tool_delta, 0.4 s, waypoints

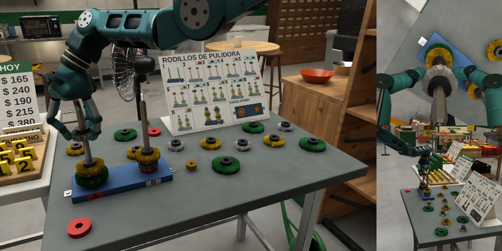R -261 282 579, 0 100 0, 88 0 48, 49, tips 0 -32 152, 28 16 152, -29 17 152. Base. Camera 452, -1 42 91, 100 2 0

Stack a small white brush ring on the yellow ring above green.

R500500499500500500488t500501500i498499500m502499500 B500500500
